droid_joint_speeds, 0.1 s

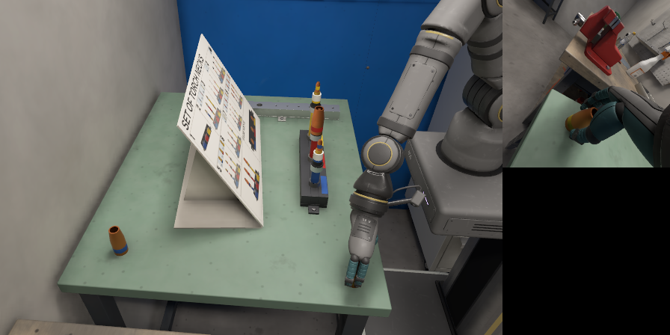R joints -13 26 27 121 66 10 -98, 353 319 35, 0 0 -100, 34 94 0, 36, tips 13 14 105, 20 63 105, 6 63 105. Torso joints 569. Base. Camera 506 747 627, 7 -76 -64, -100 -9 0

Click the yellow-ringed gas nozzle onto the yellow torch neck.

[0.00, 0.00, 0.00, 0.00, 0.00, 0.00, 0.00, 0.67, -0.005, 0.017, 0.000, 0.000, -0.024, 0.000, 0.000, -0.024, 0.000, 0.000, 0.000, 0.000, 0.00]
